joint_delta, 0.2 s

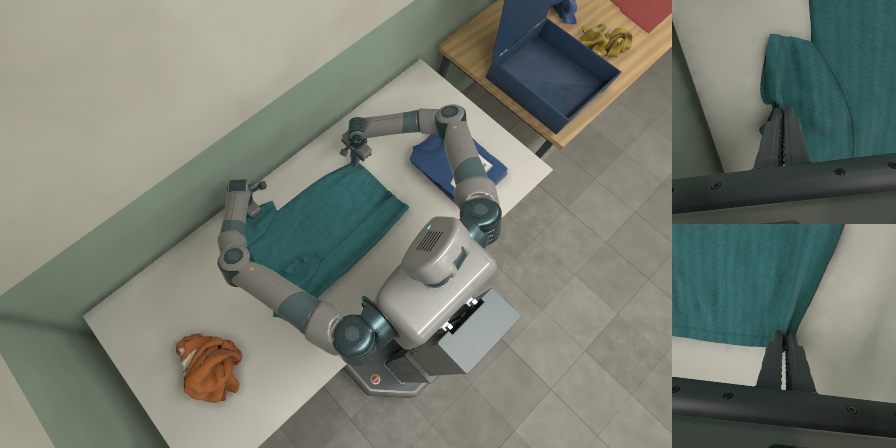R joints 68 43 -92 84 75 -71 -46, 637 -311 815, 1 0 -100, 100 0 1, 6. L joints 74 18 -101 55 86 -68 -51, 739 168 815, 1 -1 -100, -100 0 -1, 3. Torso joints 804. Base. Camera 36 333 2425, 26 -23 -94, -67 -74 -1

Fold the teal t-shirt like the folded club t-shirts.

R499500499499501500499501 L500501499502501498501497 B500500500
